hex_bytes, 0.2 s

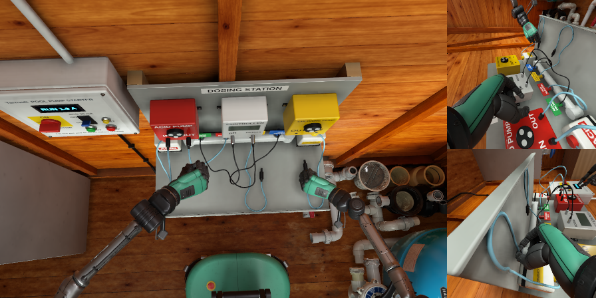R 315 1145 217, -6 64 76, -99 -11 1, 0, tips 13 37 123, 16 55 124, 7 44 68, -10 40 60, -21 40 55. L -76 896 187, -4 63 77, -100 0 -4, 10, tips 15 -29 124, 15 -65 125, 6 -43 74, -10 -40 66, -21 -39 59. Camera 1156, 1 97 26, 100 -1 0

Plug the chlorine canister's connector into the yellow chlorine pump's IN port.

7A380F7B77E37FE821FFF8008008008008008008008007F38018067EF7FE8097F0800800800800800800E39800800800800800800800800800800800800800800800
